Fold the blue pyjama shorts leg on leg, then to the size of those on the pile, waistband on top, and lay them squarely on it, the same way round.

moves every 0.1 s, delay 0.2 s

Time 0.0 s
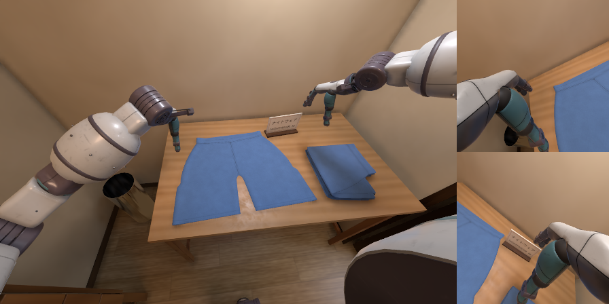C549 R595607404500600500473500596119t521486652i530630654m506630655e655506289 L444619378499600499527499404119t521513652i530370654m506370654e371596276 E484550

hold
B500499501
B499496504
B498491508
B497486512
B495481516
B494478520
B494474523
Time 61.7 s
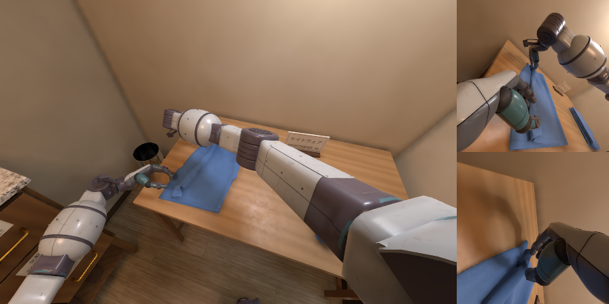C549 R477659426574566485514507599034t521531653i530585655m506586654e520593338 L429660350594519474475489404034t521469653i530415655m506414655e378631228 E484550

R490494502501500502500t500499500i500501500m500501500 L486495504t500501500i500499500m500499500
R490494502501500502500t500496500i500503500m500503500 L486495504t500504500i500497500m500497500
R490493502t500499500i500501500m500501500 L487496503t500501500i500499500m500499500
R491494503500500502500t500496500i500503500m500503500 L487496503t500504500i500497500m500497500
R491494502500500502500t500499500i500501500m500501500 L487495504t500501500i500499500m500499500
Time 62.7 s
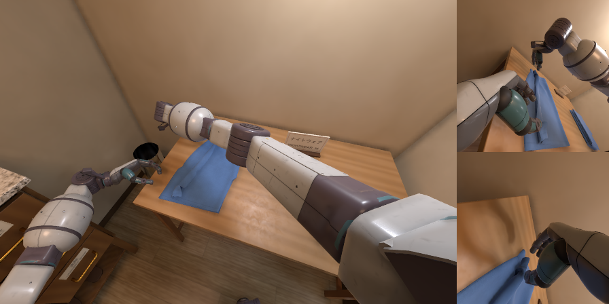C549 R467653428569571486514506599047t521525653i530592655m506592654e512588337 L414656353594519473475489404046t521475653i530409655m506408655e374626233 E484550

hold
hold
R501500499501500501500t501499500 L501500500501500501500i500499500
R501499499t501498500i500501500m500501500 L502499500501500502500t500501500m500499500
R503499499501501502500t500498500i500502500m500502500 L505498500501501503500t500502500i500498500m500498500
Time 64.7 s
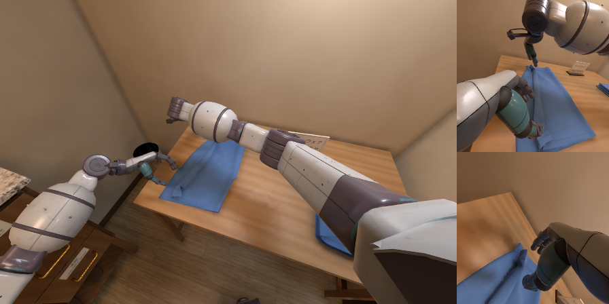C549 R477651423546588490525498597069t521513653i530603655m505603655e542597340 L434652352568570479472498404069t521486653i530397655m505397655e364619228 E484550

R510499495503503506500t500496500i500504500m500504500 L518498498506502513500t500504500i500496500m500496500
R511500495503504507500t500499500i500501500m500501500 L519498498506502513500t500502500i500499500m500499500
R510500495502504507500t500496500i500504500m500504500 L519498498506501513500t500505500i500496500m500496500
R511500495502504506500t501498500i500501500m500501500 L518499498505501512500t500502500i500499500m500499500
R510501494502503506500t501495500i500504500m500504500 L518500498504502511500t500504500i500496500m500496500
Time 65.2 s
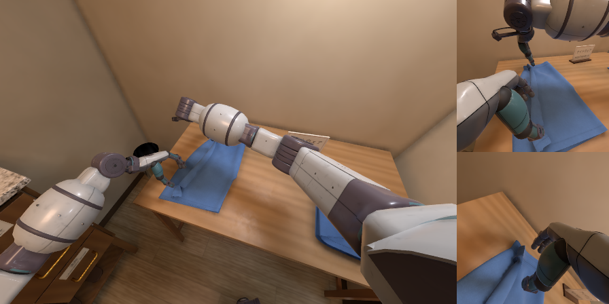C549 R482650420533594492532497595077t521510653i530607655m505607655e553602337 L443652352548587486469502405077t521491653i530393655m505393655e363616230 E484550

R511502494502503505500t500499500i500501500m500501500 L519501498504502510500t500502500i500498500m500498500
R512505493502503505500t500496500i500504500m500504500 L520503498503502510500t500505500i500495500m500495500
R512505493502504506500t500499500i500501500m500501500e519507493 L520504498503502510500t500502500i500498500m500498500
R512506494502504506500t500496500i500504500m500504500 L520505498503502511500t500504500i499496500m500496500
R511507494502503505500t500498500i500501500m501501500 L519507497503501511500t500502500
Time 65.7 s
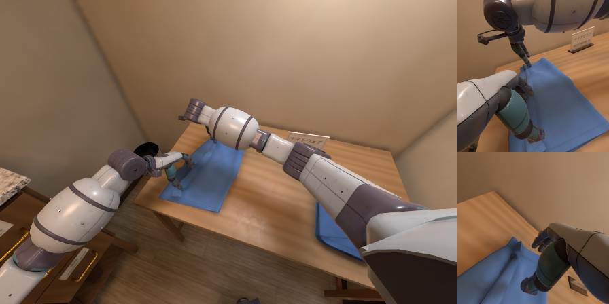C549 R487651417523597494538496592085t521506653i530611655m505611655e562607333 L452653351529595492466503406086t521495653i530389655m505389655e366619235 E484550

R510509494501503505500t500495500i500504500m501504500 L517508497503501510500t500505500i500495500m500495500
R509508495502503506500t500498500i500501500m500501500 L515508498503502510500t500502500i500498500m500498500
R507508496502503505500t500496500i500504500m500504500 L512508499503502510500t500505500i500496500m500496500
R506509497501503505500t500494500i500507500m500507500 L510508499502502510500t500507500i500493500m500493500
R503509498501502504500t500491500i500509500m500510500 L506508499502501507500t501509499i500494500m500490499
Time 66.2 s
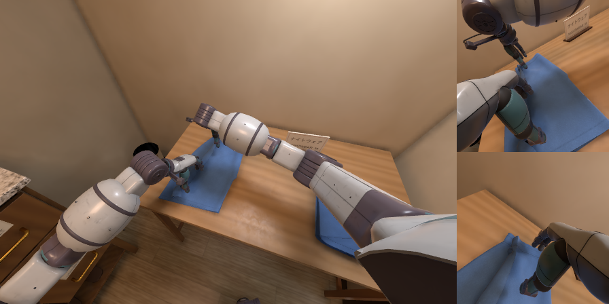C549 R493655414512599497544497590094t521501653i530615655m506615655e571611329 L461657350510599498463502407098t521501653i530383655m505383655e373623240 E484550

R502510499t500490499i499506500m500510500 L503509499t501509499i500492499m501490500
R500510499t500492499i500507499m500508500 L502511499i500494499
R500510500i500505499 L501510500m500497500
R500511500 L501510500
R501511500 L501510500
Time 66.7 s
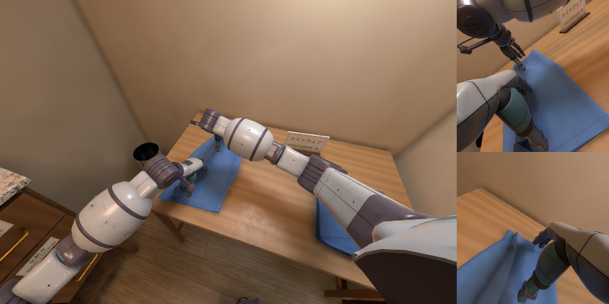C549 R494660413506600499547498588119t521488652i530626655m506628655e574614325 L463661349500600500462500408119t522513652i530371654m506370655e376625242 E484550

R501509500 L500509500
R500507500 L500508499
R499506500e500499501 L500506499
R500505500 L500505500
R500503501 L500503501
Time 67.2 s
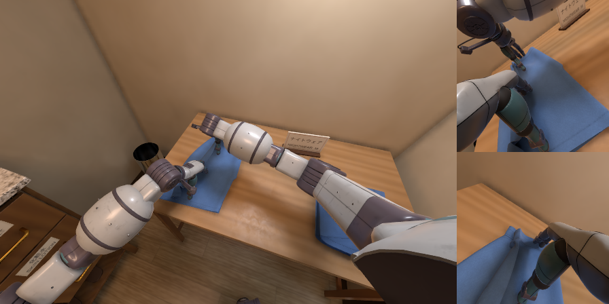C549 R494665413507600498547498588119t521486652i530628654m506630655e573616324 L463666349500600500462500408119t522514652i530373654m506370655e377626241 E484550

R500503500 L500502500
L500501500
hold
hold
R499500500500501500500 L499500501
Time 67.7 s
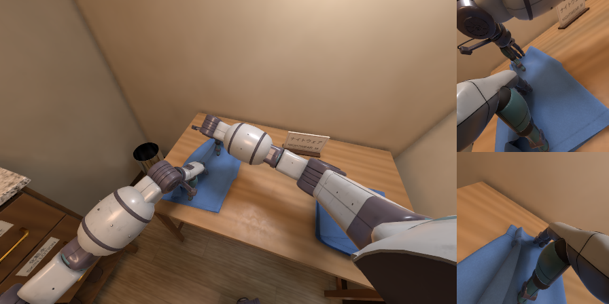C549 R494667413506600499547498588119t521486652i530628654m506630655e574616324 L464668349500600500462500408119t522514652i530373654m506370655e377627240 E484550

R498500501 L497500502
R495500502500501500500 L494500503
R493499502500501500500 L493500504
R492499502500502500500 L491499505e494494503
R492500503 L490499505
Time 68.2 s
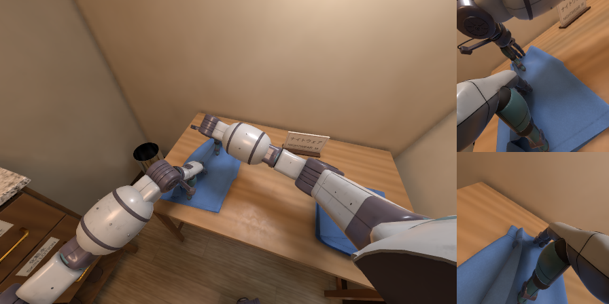C549 R493667413506600498548498588119t521486652i530628654m506630655e572616324 L462668350500600500462500408119t522514652i530373654m506370655e377626240 E484550

R491500503500502500500 L489500505500500501500
R490500502500502500500 L489500505
R490499502500502499500 L489499505
R491500502500502499500 L489500504
R490500503501502500500 L489500504
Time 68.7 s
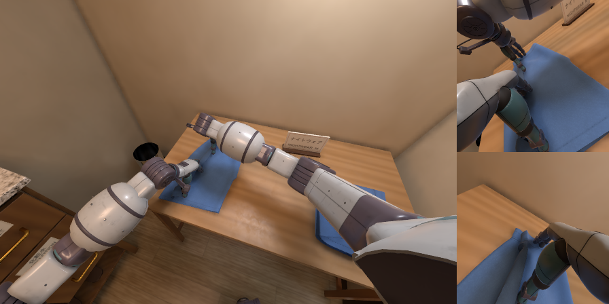C549 R488667415506600498551498586119t521486652i530628654m506630655e566616326 L456668353499600500462500408119t522514652i530373654m506370655e374624241 E484550

R491500503501502500500 L489500503
R490500502 L489500503
R490500502500502500500 L489500503
R491500503 L489500503
R490500503500502500500 L489501503
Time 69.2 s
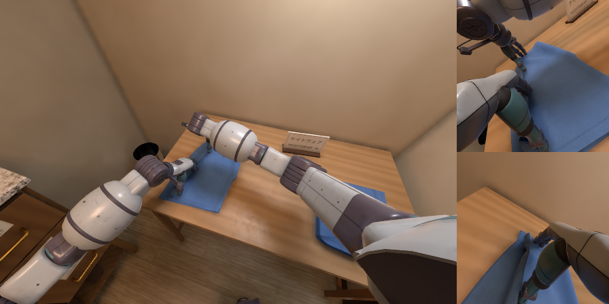C549 R483667416507600498554498584119t521486652i530628654m506630655e559615327 L450668355499600500462500408119t522514652i530373654m506370654e371622240 E484550

R490500502 L488500503500499500500
R490500502500501500500 L488500503
R490499503501502500500 L489500503
R490500502 L489500502
R493500502500501500500 L491500502m500501500
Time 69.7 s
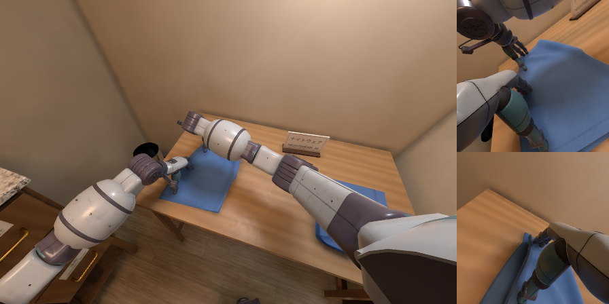C549 R478667417507600498557498582119t521486652i530628654m506630655e553615328 L444668357499600500463500407119t522514652i530373654m506369654e369620239 E484550

R495500501500501500500e495496503 L494500501500499500500
hold
L499500500
hold
hold
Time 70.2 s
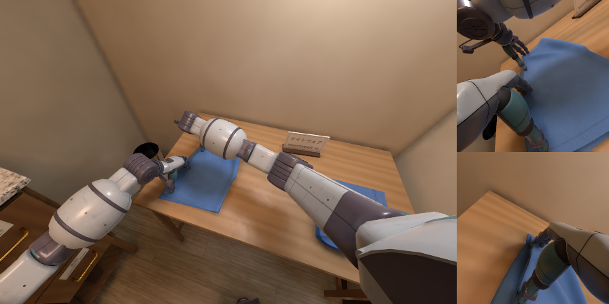C549 R475667418507600498559497581119t521486652i530628654m506630655e549613329 L441668357499600500463500407119t522514652i530373654m506370654e367618239 E484550

R498500501 L499500500
R497500501 L497500501
R495500501500501500500 L494501502
R494501502 L492501502
R492501502500501500500 L490500502
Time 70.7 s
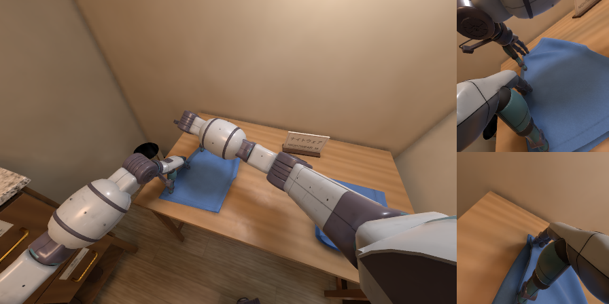C549 R474667418507600498559498581119t521486652i530628654m506630655e548613329 L440668357499600500463500407119t522514652i530373654m506370654e367618238 E484550

R491500502500501500500 L490500502
R491499502500502500500 L490500502
R491500502 L490500502499500499500
R491501502501501500500 L489500502
R491501502501501500500 L490501502
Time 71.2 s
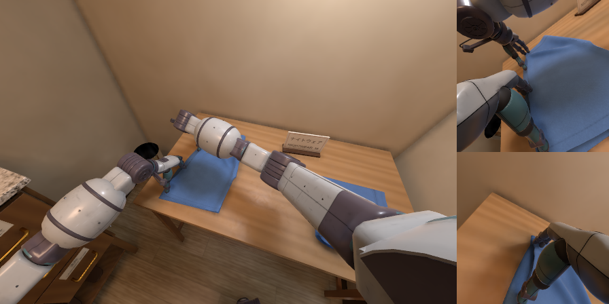C549 R470667419507600498561498579119t521486652i530628654m506630655e543612329 L435668358499600500463500407119t522514652i530373654m506370654e365616238 E484550

R492500502500501500500 L490500502
R492499502500501500500 L490499502
R491499502500501500500 L490500502
R491500502500501500500 L491501502
R492500502 L490500502
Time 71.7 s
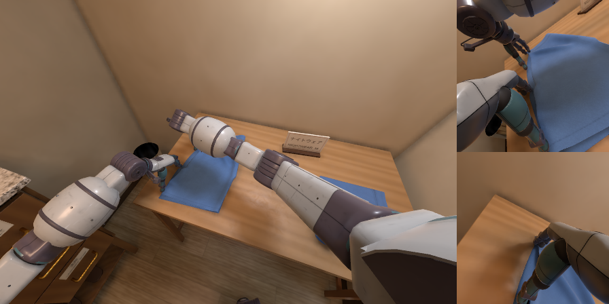C549 R465667421506600498562497578119t521486652i530628654m506630655e537611330 L429668360500600499463499407119t522514652i530373654m506370654e363614237 E484550

R492500502500501500500 L490500502
R492500502 L491500501
R493500502501501500500 L492500501
R494500502 L493499502
R494498502 L493499502
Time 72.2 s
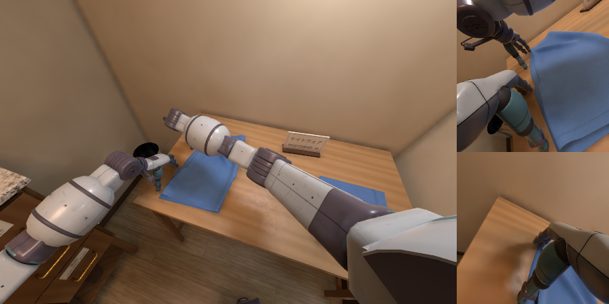C549 R461667422507600498564497577119t521486652i530628654m506630655e531609330 L424668360500600499463499407119t522514652i530373654m506370654e361613236 E484550

R496495502500499500500 L494497503
R497492503500498500500 L494494503
R497487503500497500500 L495490504
R498484504500497500500 L495487505
R498482504499497500500e504492507 L496485505
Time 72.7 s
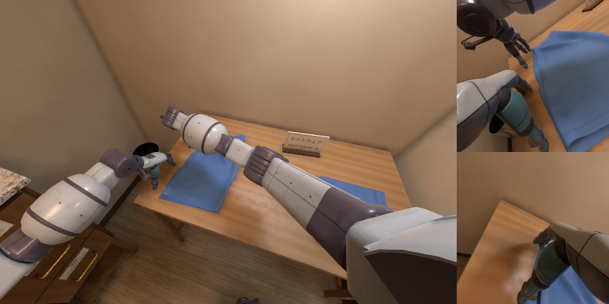C549 R458664423507600499563497578119t521486652i530628654m506630655e528607331 L421666362500600499463499407119t522514652i530373654m506370654e360611236 E484550

R498481504499497500500e504491508 L496485505e495492506
R498480503500497500500e504492506 L498485505
R499481503500498500500 L498485506
R500484503500498500500 L499487505
R501487502 L499490503
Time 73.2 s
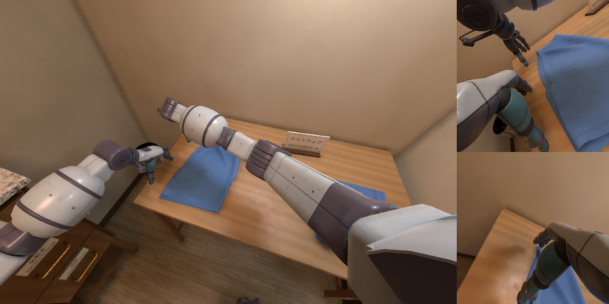C549 R457654425507600499558497581119t521486652i530628654m506630655e530604334 L419658365500600499463500407119t522514652i530373654m506370654e358608239 E484550

R500491502 L500493502
R499494502500499500500 L500495502
R500498500 L500498501
R500499500
hold
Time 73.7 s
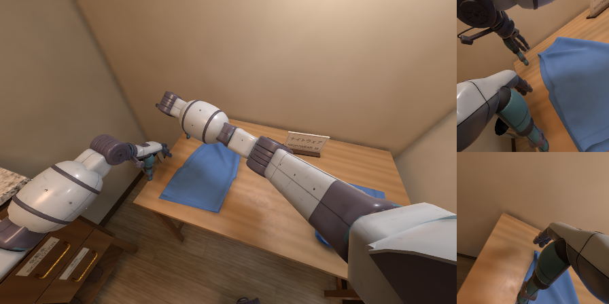C549 R457649426507600499556497583119t521486652i530628654m506630655e531601335 L419654366500600499463499407119t522514652i530373654m506370654e358606241 E484550

hold
E501500
E513499
E536498
E566496
E596493
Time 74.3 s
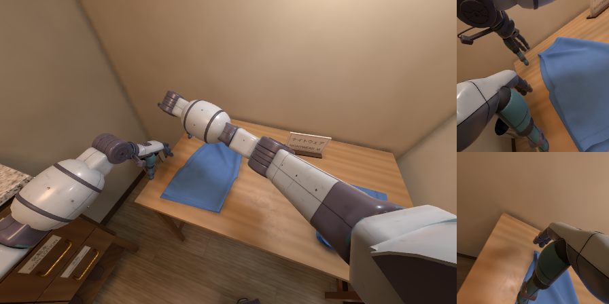C549 R462649427507600498558497581119t521486652i530628654m506630655e533601334 L422654368500600499461499408119t522514652i530373654m506370654e358606245 E486549

E623491
E644490
E658489
E664489
E663489
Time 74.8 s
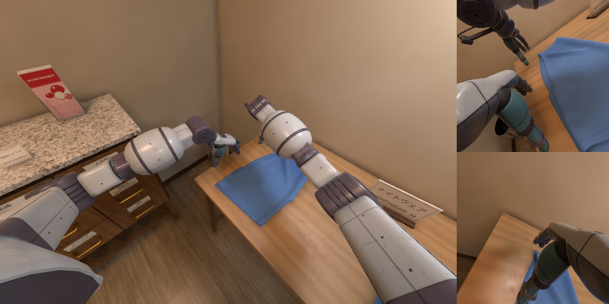C547 R575650414505600495593497536119t521486652i530628654m506630655e583602298 L509655387500600499417499445119t522514652i530373654m506370654e388607319 E519547

E653490
E636491
E612492
E582494
E549497
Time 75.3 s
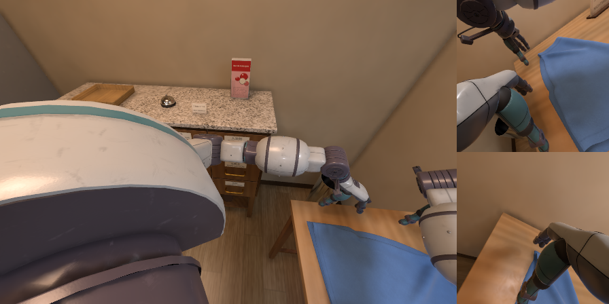C544 R684651298500600493589497455119t521486652i530628654m506630655e604603213 L619656328499600500403499524119t522514652i530373654m506370654e487608371 E566544

hold
hold
hold
hold
hold
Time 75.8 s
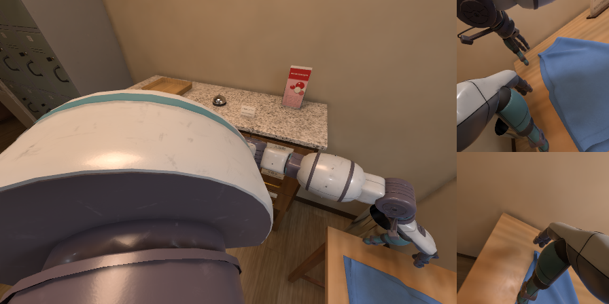C543 R694651254498600493577497436119t521486652i530628654m506630655e597603189 L638656298499600500411499545119t522514652i530373654m506370654e519608370 E579543

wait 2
E488498
E464496
E432493
E401491
E374488
E355487
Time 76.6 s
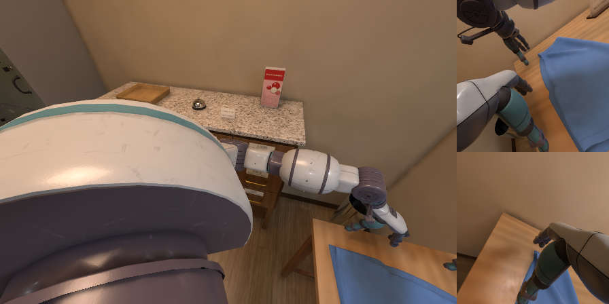C542 R687651287499600493587497451119t521486652i530628654m506630655e603604206 L625656320499600500404499529119t522514652i530373654m506370654e495609371 E570542

E345486
E346486
E356486
E375488
E403491
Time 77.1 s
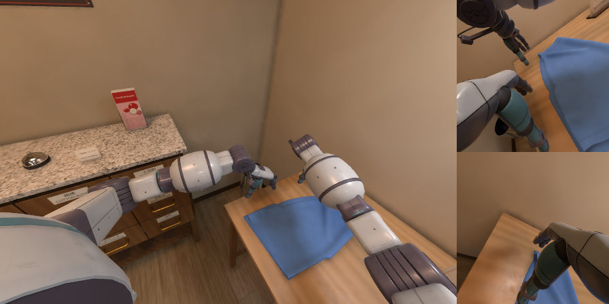C538 R593653403504600494597497526119t521486652i530628654m506630655e590605286 L525658383500600499411499454119t522514652i530373654m506370654e397610328 E525538

E437494
hold
hold
hold
hold
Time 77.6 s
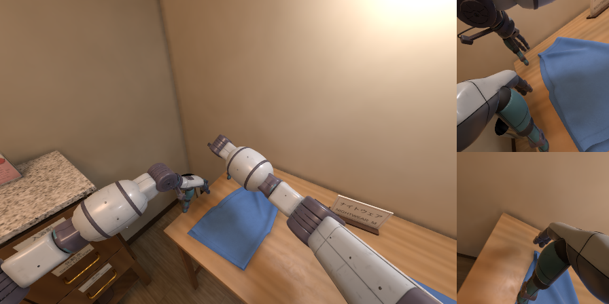C535 R513654426506600497577497563119t521486652i530628654m506630655e558606319 L460659380500600499438499421119t522514652i530373654m506370654e366611277 E501536

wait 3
B499502497
B497507490
B493513481
B490519471
B487525463
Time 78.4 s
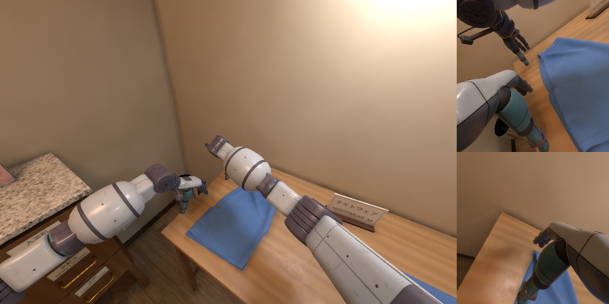C535 R511654426506600497577497564119t521486652i530628654m506630655e557606319 L458659379500600499439499421119t522514652i530373654m506370654e365611276 E500536

B485529456
B483533451
R500500500 B483535448
B482536446
B482536447
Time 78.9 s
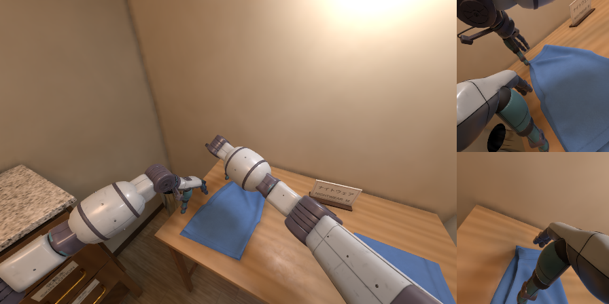C535 R512654426506600497577497564119t521486652i530628654m506630655e557606319 L458659379500600499439499421119t522514652i530373654m506370654e365611276 E500535

B483534449
B485531453
B487527459
B489522466
B491517474
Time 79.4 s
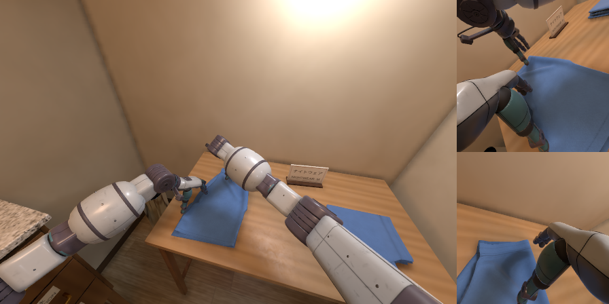C535 R512653427506600497577497564119t521486652i530628654m506630655e558606319 L459659380500600499439499421119t522514652i530373654m506370654e366611276 E500535

B494511484
B497504493
hold
hold
hold
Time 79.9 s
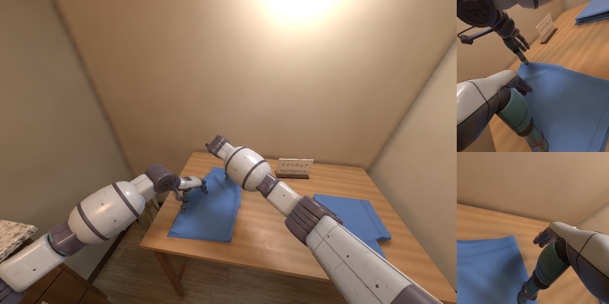C535 R512653427506600497577497564119t521486652i530628654m506630655e558606319 L459659380500600499439500421119t522514652i530373654m506370654e366611276 E500535

hold
hold
hold
hold
hold
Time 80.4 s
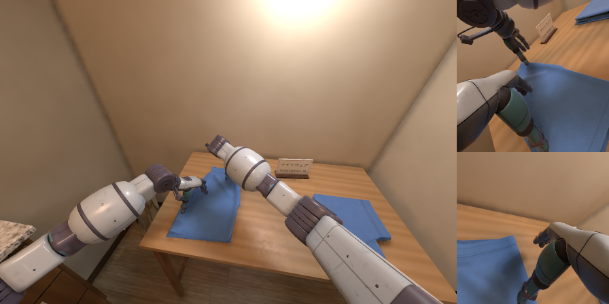C535 R512653426506600497577497564119t521486652i530628654m506630655e558606319 L458659379500600499439499421119t522514652i530373654m506370654e366611276 E500536

R500500501500499500500 L500500502
R500500502500498500500t500501501i500501500m500499500 L500499504t500499500i500499499m500501500
R501500503500496500500 L500499507
R502501504500494501500t500503501i500499500m500498500 L500499511500499500500t500498501i500499500m500502500
R502501506500492501500 L501499515
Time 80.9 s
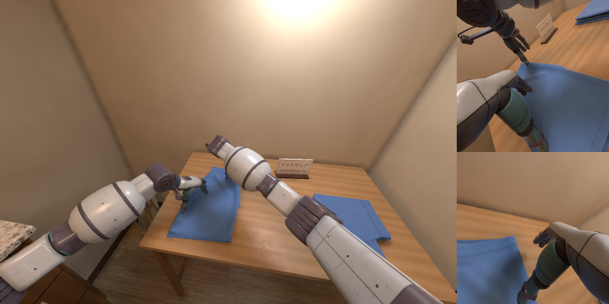C535 R512653427506600497576497565119t521486652i530628654m506630655e558606319 L459658380500600499439499421119t522513652i530373655m506370654e366611277 E500536

R502501507500490501500t500503501i500497501 L501497518500499500500t500497501i500498499m500502500
R502501508500489501500 L501497521i500501500m500502500
R503502509500487501500t500506501i500495501m500499500 L502498522501499500500t500496501
R503501510500486501500t500501500i500499500 L503498524501498500500t500498500i500501500
R502501510501485502500t500503500i500497500m500496500 L503498526t500493501i500504501m500502500
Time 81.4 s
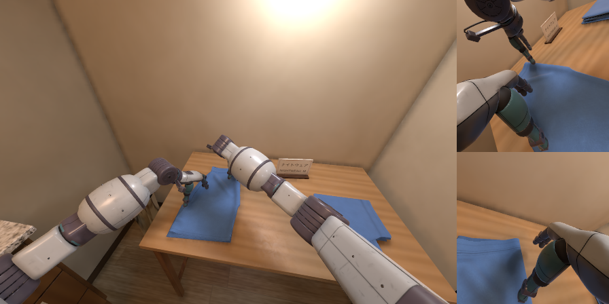C535 R513654430506600497564498576117t521490653i530626655m506628655e562606319 L459657389500600499440499420116t522510653i530374655m506373654e370611282 E500536

R502501510501485502500m500495500 L503498526500498501500t499499500i500501500
R502503510500485502500t500504500i500497500m500495500 L504499526t499497500i500504500m500505500
R502502510500484502500i500497500m500495500 L504498526501498500500m500505500
R502502509500484502500t500505501m500498500e515496499 L504499526t500496500i500504500m500505500
R502502509501484502500t500516502i500491501m500495500e514496500 L504500525501499500500t500497500i500504500m500505500
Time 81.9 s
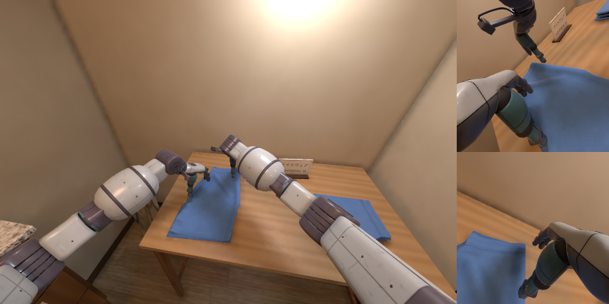C535 R514655436505600499541499591106t522495654i530621655m506623655e568605318 L460657402500600499442499418108t521505654i530378655m506376654e378610291 E500535

R502502509501484502500t500501500i500500499m500498500e512497500 L505499525501498500500t500496500i500502500m500502500
R502504508500485502500t500498499i500499499m500495500 L505499525t500485501i500509501m500506500
R501504507500485502500t500496498i500499499m500495500 L505500524501498501500t500499499i500501499m500503500
R500503508500484502500i500496500m500495500 L506499524t500500499i500502499m500505500
R501503507500485502500t500503500i500495500m500495500 L506500524500499500500t500501499i500502499m500504500
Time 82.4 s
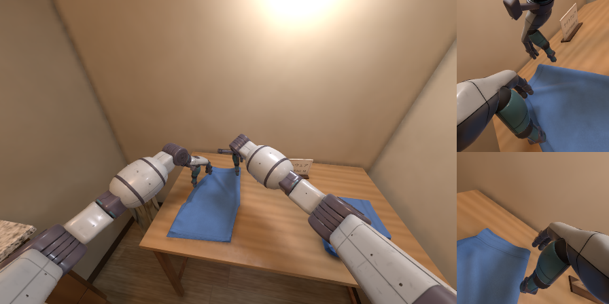C535 R514656440503600500512500599094t521502654i530616655m506617655e574603318 L463656416501600499445500417092t521496654i530385655m506384654e388609300 E500535

R501503507500489502500t500505500i500496500m500496500 L506500525500498500500t500496500i500503500m500501500
R500503507499493501500t500509501i500495501 L508501525500498501500t500488501i500508501m500504500
R499503508499494501500t499500500i500499500 L509502526t500499500i500502500m500502500
R498503508499495500500t500501500i500497500m500496500 L510502527499499501500t500498500i500504500m500505500
R498505507499496500500t500502500m500495500 L512504527499498501500t500499500i500503500m500505500
